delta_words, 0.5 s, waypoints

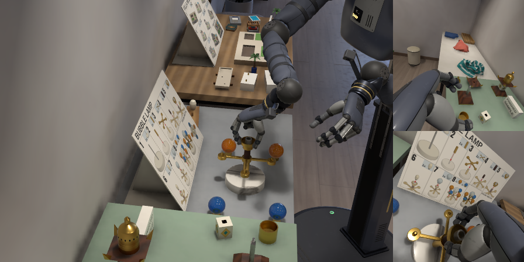R 176 896 1331, -1 100 0, -90 0 43, 37, tips 21 21 124, 24 70 125, 6 75 125, -10 43 56, -22 42 51. L 325 714 1109, -77 63 -7, -6 4 100, 64, tips 15 -7 125, 24 -86 125, 6 -86 125, -10 -40 66, -21 -39 60. Camera 1864, 1 54 84, 100 -2 0

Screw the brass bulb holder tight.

R right 2 tipaway 0 open 22t498487500i500514500m500513500r500498504l500499503 L right 1 close 1t500500500i500500500m500500500r500500500l500500500
